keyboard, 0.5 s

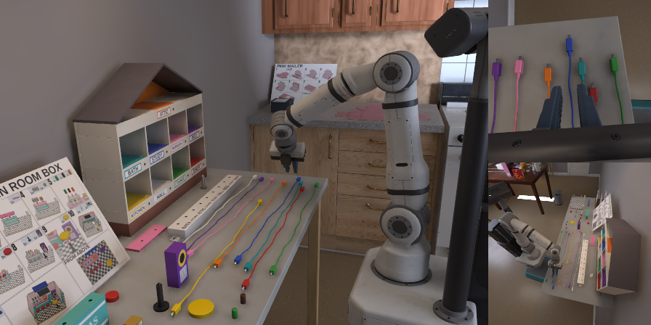R 149 482 1404, 19 82 53, 94 0 -33, 18. Base. Camera 562, -1 31 95, 100 3 0

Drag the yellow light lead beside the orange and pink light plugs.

> a80 r9 s81 q2
